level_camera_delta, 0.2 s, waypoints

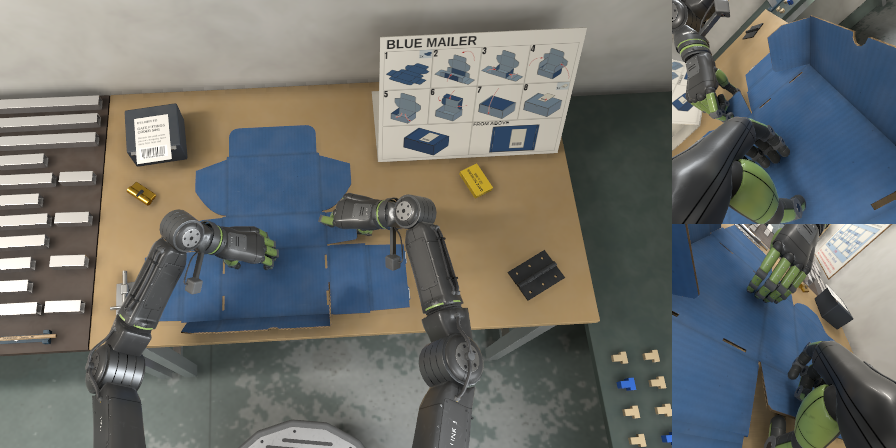R 17 1282 469, -16 98 14, -97 -18 18, 29, tips 16 17 107, 16 77 107, 6 43 74, -10 40 66, -21 39 60. L -184 1273 383, 0 100 2, -100 0 -5, 48, tips 15 -15 124, 21 -78 125, 4 -78 125, -12 -79 122, -27 -81 109. Base. Camera 1290, 0 94 35, 100 0 0

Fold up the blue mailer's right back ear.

R485494500500500500499t501501499i500501500m500500501r500500500l500500500 L500519498498500500501t498498500i501493501m500500500r500499500l500500500 B500500501
